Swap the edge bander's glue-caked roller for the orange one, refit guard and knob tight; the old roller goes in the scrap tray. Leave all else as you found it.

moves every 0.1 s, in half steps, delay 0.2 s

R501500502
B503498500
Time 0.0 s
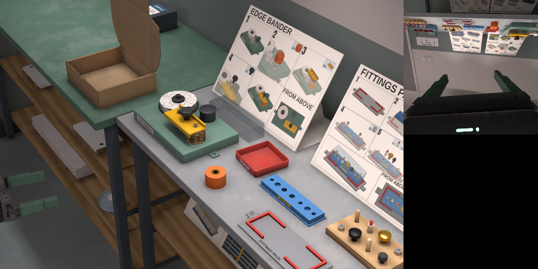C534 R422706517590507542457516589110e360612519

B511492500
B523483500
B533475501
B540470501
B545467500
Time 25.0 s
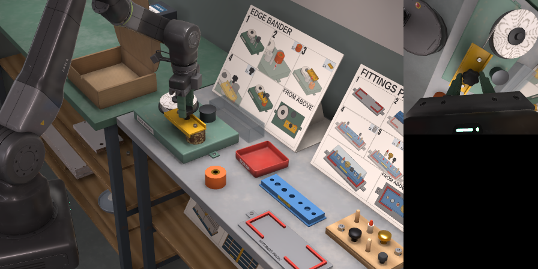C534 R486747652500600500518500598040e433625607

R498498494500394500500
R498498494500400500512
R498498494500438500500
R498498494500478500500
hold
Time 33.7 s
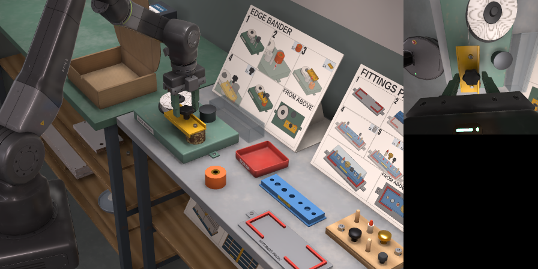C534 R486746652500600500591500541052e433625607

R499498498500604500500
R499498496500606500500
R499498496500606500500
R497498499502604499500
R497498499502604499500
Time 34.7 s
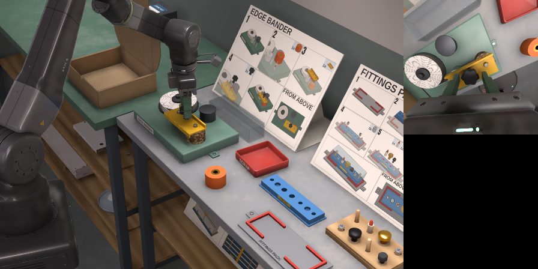C534 R485746652500600499498499400052e433625607

R497498499500606500500
R497498499500604500500
R499498498502604499500
R499498498502598499500
R499498498500560500500
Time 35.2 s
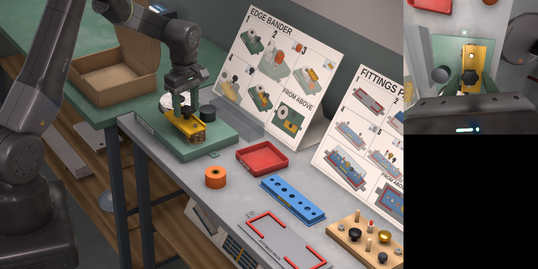C534 R485746652500600500415500448052e433625607

R499498498500520500500
hold
R497498497500500500478
hold
hold
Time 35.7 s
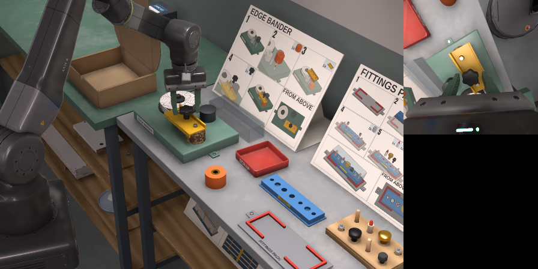C534 R486746652500600500401500483052e433625607

hold
hold
hold
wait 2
R497498497500456500500
R497498497500412500500
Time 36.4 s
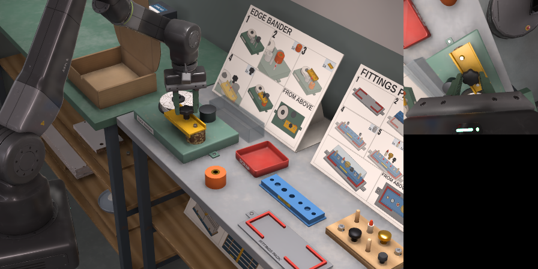C534 R486746652500600500401500483040e433625607

R497496497500400500500
R497496497500398500500
R496496495500398500500
R496496495500398500500
R494496496500398500500
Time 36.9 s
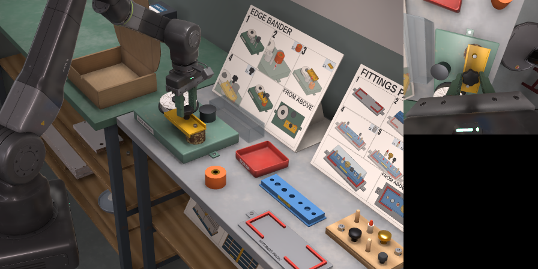C534 R486746652500600500452500412040e433625607

R494496496498398501500
R494494496498398501500
R496494495498398501500
R495494493498398501500
R495494493498398501500
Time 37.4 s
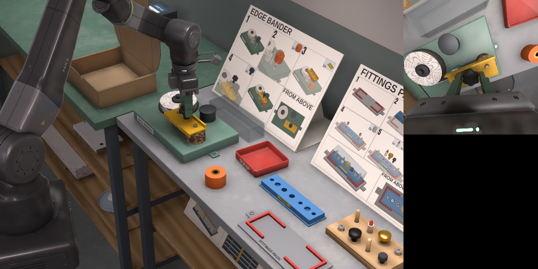C534 R486746652500600500545500411040e433625607

R495494493498398501500
R495494493498396501500
R495492493498396501500
R495492493497398499500
R495492493497398499500
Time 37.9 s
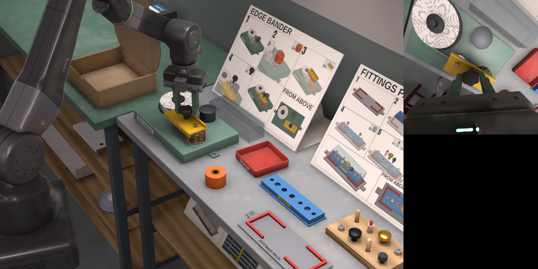C534 R486746652500600500599500487040e433625607

R497492492497398499500
R497492492499398498500
R497492492499398498500
R498490494499398498500
R498490494499398498500
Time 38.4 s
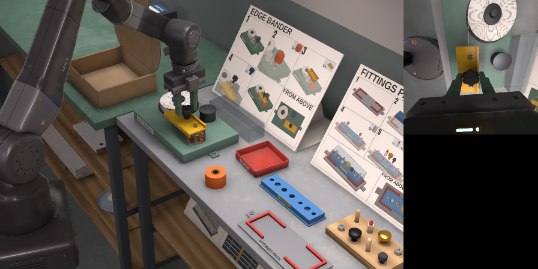C534 R486746652500600500567500574040e433625607

R498490494500398500500
R498490494500398500500
R498490494499398498500
R498490494500404500500
R499492496500440500500
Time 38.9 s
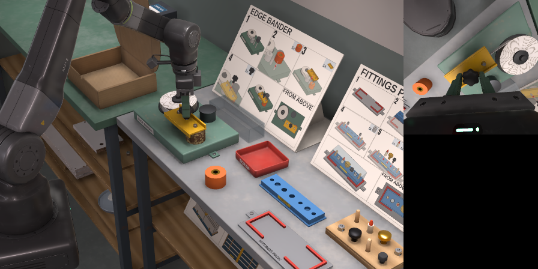C534 R485745652500600500477500597040e433624606

hold
hold
hold
R499488496500506500500
R501478497500512500500
R514476497500522500500
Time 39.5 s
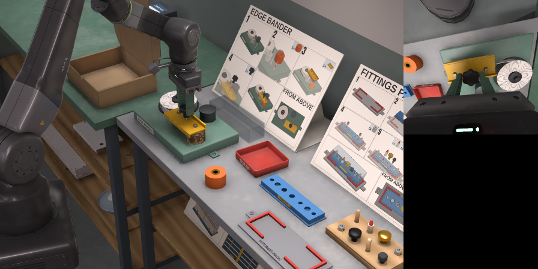C534 R485745652500600501453500588040e433624606

R528484496500532500500
R542494498500536500500
R545498496500536500500
R547500496500536500500
R547500496500538500500
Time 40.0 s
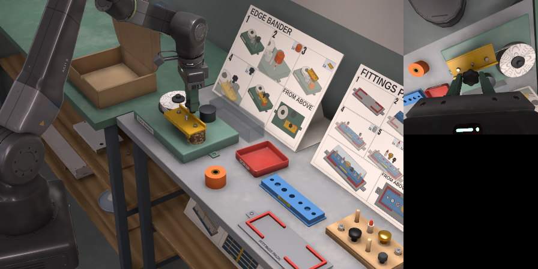C534 R493741651500600500478500598040e437626605

R545500496500538500500
R545502496499536498500
R546508498499536498500
R542518498500534500500
R533538497500526500500
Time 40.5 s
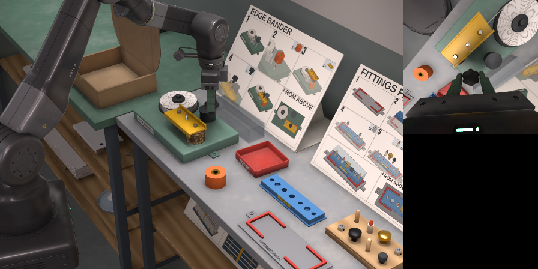C534 R506742651500600500514500599040e445632607

R520552497500516500500
R508546499500508500500
R501530497
R499512496
R499502496
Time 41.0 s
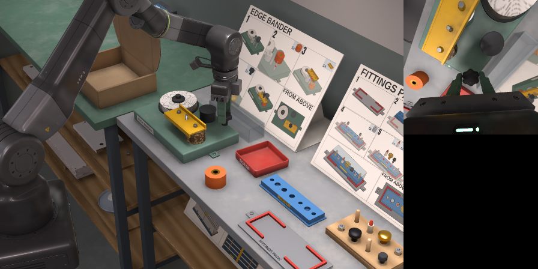C534 R513753651499600499532501595040e451639611

hold
hold
R499504498502500499500
R499510498
R499512498
R499510498
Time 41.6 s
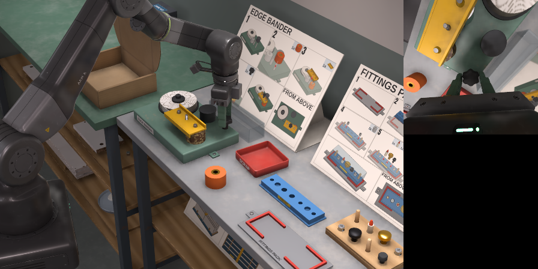C534 R513755651500600500531500595040e451640611

R497508499
R497506499
hold
hold
R499502498500500500516
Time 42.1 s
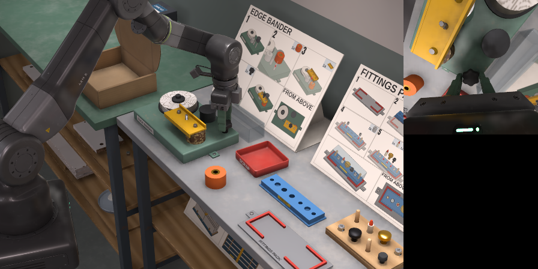C534 R513758651500600500531500595040e452641611

hold
hold
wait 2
R499498498
hold
hold
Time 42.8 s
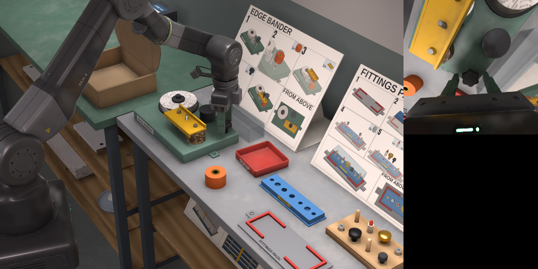C534 R513758651500600500531500595056e452642612

hold
R499488498502506499516
R499476498502512499500
R497460497500520500500
R492450496500526500500
R480452499501530497500
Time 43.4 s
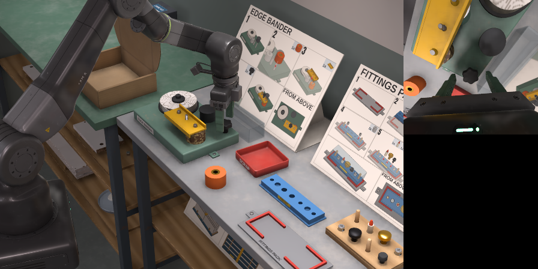C534 R513753651500600500540500592072e451639610

R468460499501532497500
R451472499504534499500
R435486498504534499500
R427492497505532496500
R427496497504532494500
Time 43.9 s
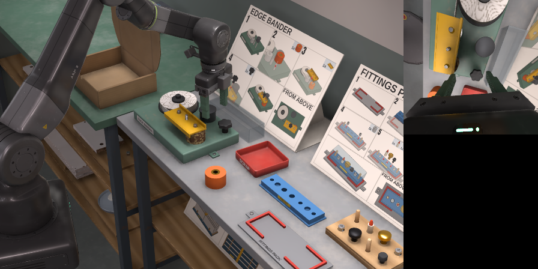C534 R502744651502600502566497575072e441629606

R433498497503530497500
R442506498503526497500
R461524497501516497500
R478538497500508500500
R490536497
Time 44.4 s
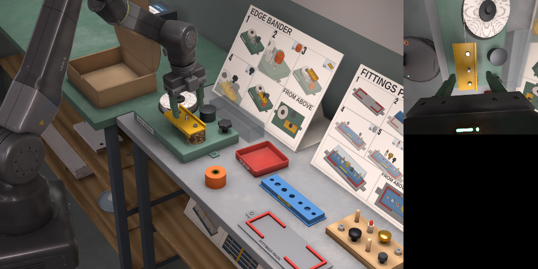C534 R485747651507600504583492556072e431623606

R497524497
R499512498
hold
hold
R499496496502500499473
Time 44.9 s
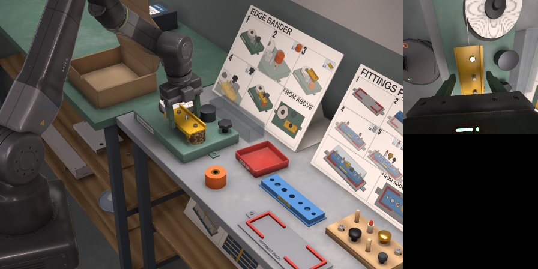C534 R485753651507600504583492555072e433626609

hold
hold
hold
hold
hold
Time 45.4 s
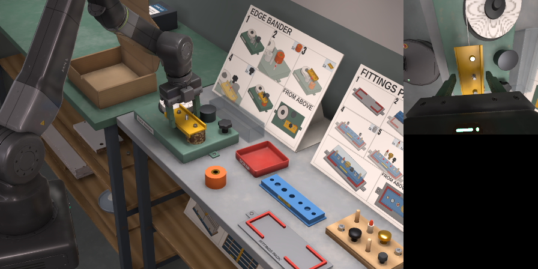C534 R485753651507600504583492554057e433626608

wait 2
R499482498
R501464497
R511450490
R529448479498500501500
R557466462
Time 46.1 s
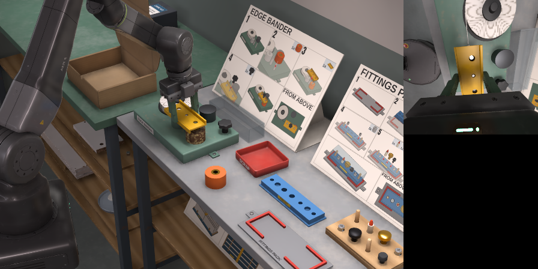C534 R485746650507600505583492555056e431623605

R578492451497500503500
R588504445498500505500
R588506445497500503500
R588504443497500503500
R588504443497500503500
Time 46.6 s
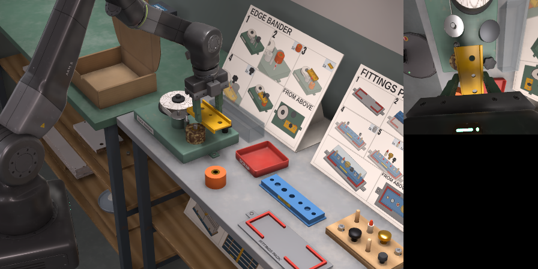C534 R507743638503600502584496555056e443626600

R590504442497500503500
R590504444
R590504444497502503500
R588504443
R588506443497500503500
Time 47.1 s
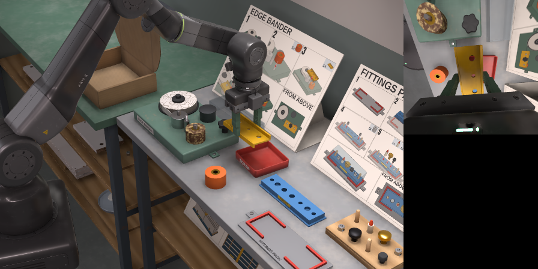C534 R532745623499600499584501555056e460636595

R588506443497500503500
R590506444497500503500
R588508445497500503500
R580526450
R567546457498500501500
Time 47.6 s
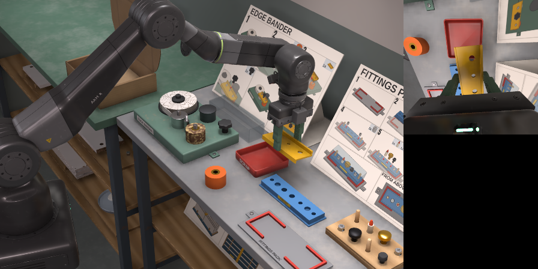C534 R557748607495600496584506554056e477653589

R541564472
R515572488
R501554497
R498532501500500500500
R498514501
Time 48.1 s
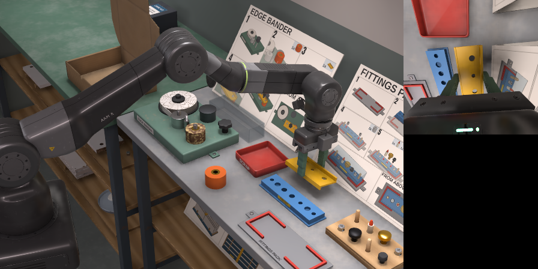C534 R568764601495600495584507554056e486670587

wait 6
R498498501
hold
hold
hold
R497504499
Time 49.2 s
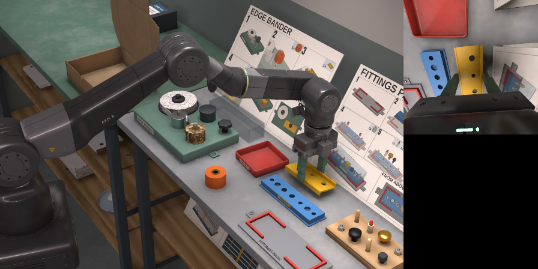C534 R568766601494600495584507554056e487671588

R497510499
R497510499
R497508499502500499500
R497508499
R499506498
R499504498
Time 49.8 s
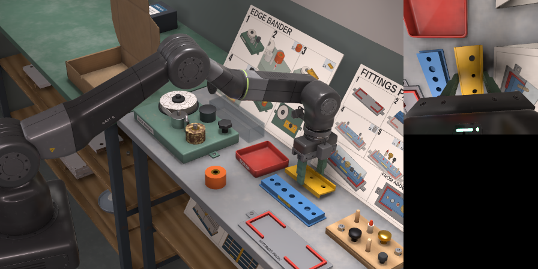C534 R567769601494600496584507554056e487672588

R497500499
hold
hold
R497498499500500500510
hold
hold
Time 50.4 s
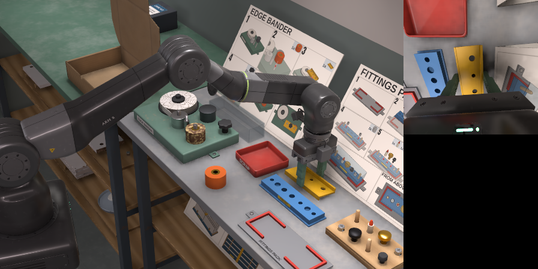C534 R567770601494600496584507554056e487673588

hold
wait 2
R500482500
R498464501
R489438504503502501500
R474424510505508502506
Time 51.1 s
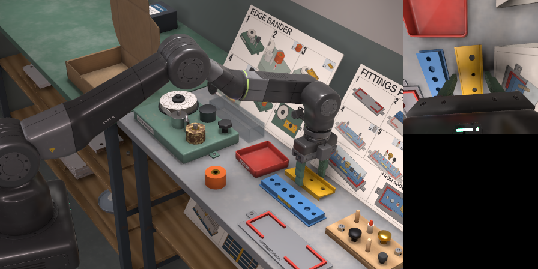C534 R567766601494600496584507554066e487671588

R444440522512516504500
R419466536518522508500
R410482539522526509500
R408490540524528506500
R407492542524528506500
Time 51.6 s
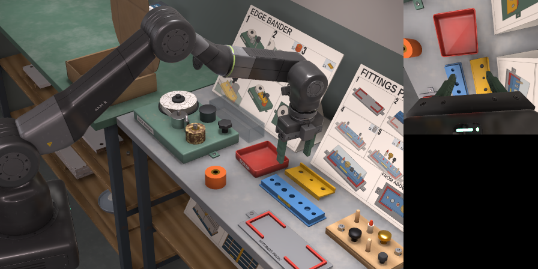C534 R551753608490599510591505541072e477651586

R407492542524528506500
R409492542523528504500
R411492541524528502500
R411492541524526502500
R412490538524526502500
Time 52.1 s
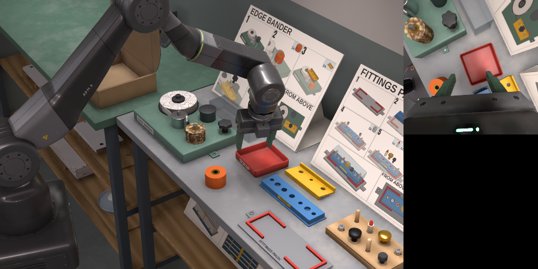C534 R526752620492594535599502515072e463633584

R412490540523528500500
R412490540523528498500
R414490538524528496500
R418492538524526496500
R433506539518520498500
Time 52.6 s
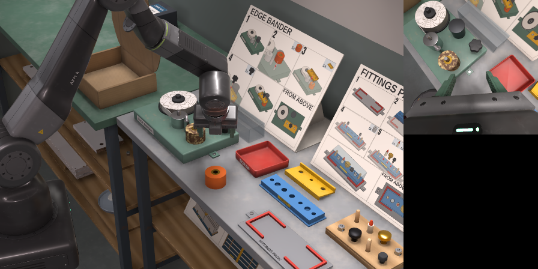C534 R502749631506583555599500489072e450621583

R456522542514516497500
R480536539
R497542533504502499500
R503536526
R504522518
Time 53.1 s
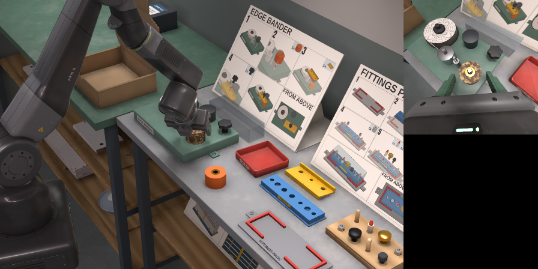C534 R492756642516577562597500476072e450624589

R501510508
hold
hold
R499498498500500500472
hold
R499498498
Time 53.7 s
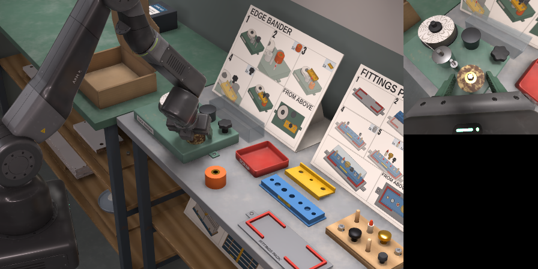C534 R493760644516577562597500476072e452627591

hold
hold
hold
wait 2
R499480498
R499460498
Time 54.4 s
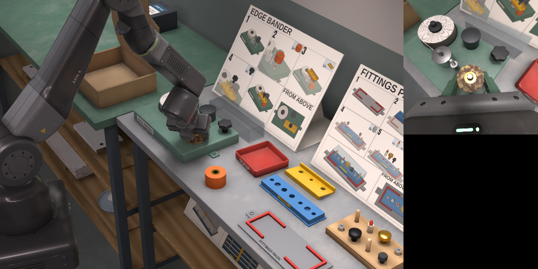C534 R493760644516577562597500476054e452627591

R497440499
R501430497
R519442489500504500500
R544466480500508500500
R572490470500514500500
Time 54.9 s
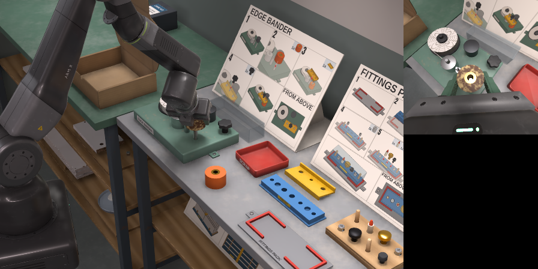C534 R494745643516577562597500475054e443618586

R591504463500518500500
R598510460500518500500
R600510458502518499500
R600508458502520499500
R598512458500520500500
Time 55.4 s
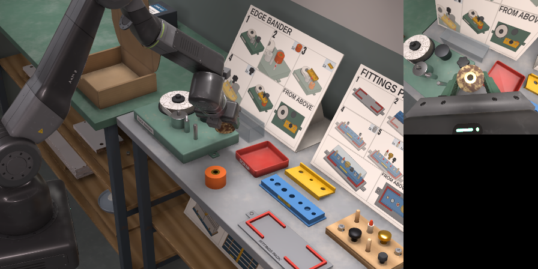C534 R519746634525577559592501461054e453624582

R581526464499516498500
R560538472499512498500
R533536486
R511526494
R499514498500502500500
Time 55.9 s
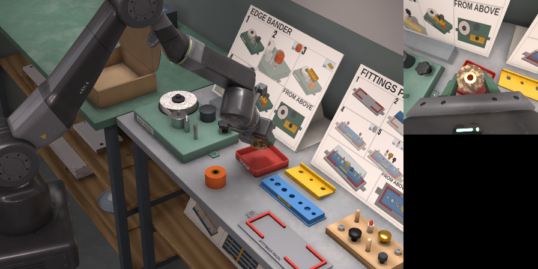C534 R539755626532577555586501449054e465633581

R497506499
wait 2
R497498499
hold
R497500499
R498508501501500497500
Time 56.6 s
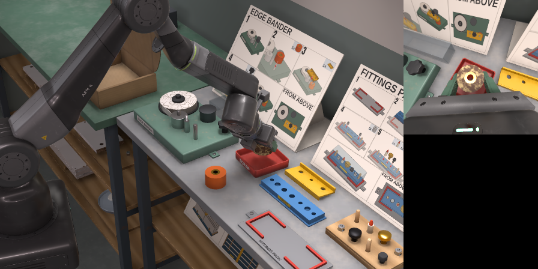C534 R539757626532577555586501449054e466635581

R498518501
R496530499501500497500
R496536501503498497500
R496530501
R497518499501500497500
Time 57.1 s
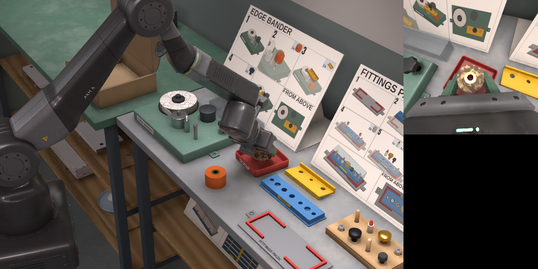C534 R538764627534576556586499449054e470639582

R497510499
R497506499
hold
R497500499
hold
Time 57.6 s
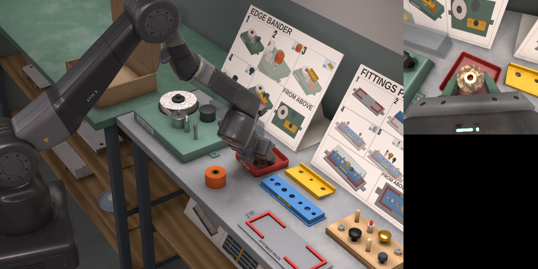C534 R538767627534575556586499449054e472641582

hold
R497500499500500500514
hold
hold
R500500500
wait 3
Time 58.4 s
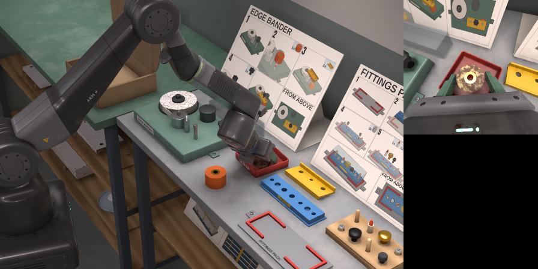C534 R538768627534575556586499449068e472642582

R496484495
R492468490
R484446480
R476432470500500500510
R459440457498502501500
R441460449497502503500
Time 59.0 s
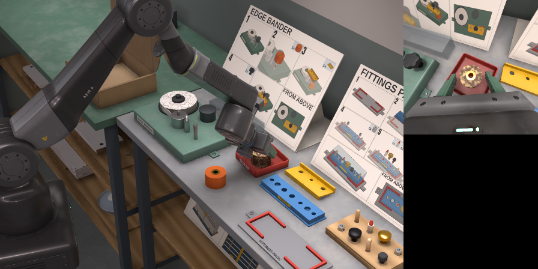C534 R535757623535575556586499449068e466633578

R429478445497502503500
R425488440497502503500
R423492441497502503500
R423494441497502503500
R426494444497502503500
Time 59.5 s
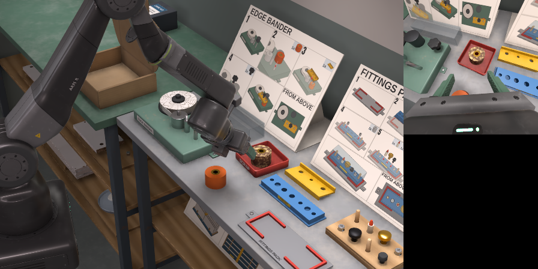C534 R517751607534577553585499447078e455621569

R435496449497502503500
R452508466497500503500
R468520482
R486522497498500501500
R499520504
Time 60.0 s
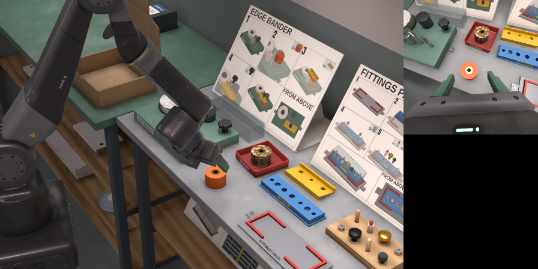C534 R502752596533579551584500446078e450616563

R502514506
R501506504
hold
hold
hold
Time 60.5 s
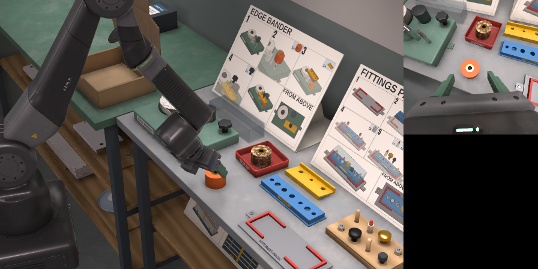C534 R502755597533580550584500446078e453619564

R499508504
R504518511
R511530517
R513536523
R511540526
R513538523
